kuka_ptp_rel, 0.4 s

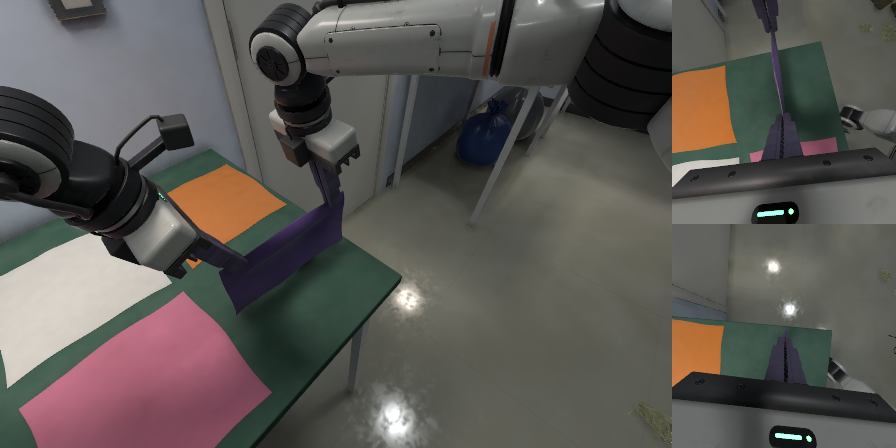R joints 108 3 -108 69 100 -87 -67, 547 -36 136, 16 -19 -97, -77 -64 0, 2. L joints 110 53 -105 127 -90 61 25, 420 116 137, 27 -33 -91, -77 -64 1, 2. Torso joints 311. Base. Head -5 46. Camera 150 -7 481, 69 -6 -72, -9 -100 0

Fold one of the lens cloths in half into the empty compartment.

R: PTP_REL {A1 3.38, A2 -0.38, A3 1.20, A4 -2.05, A5 2.65, A6 -2.99, A7 -2.17}
R: GRIP(3.1)
L: PTP_REL {A1 3.46, A2 -0.15, A3 3.65, A4 -1.65, A5 6.35, A6 4.08, A7 -1.89}
L: GRIP(3.1)
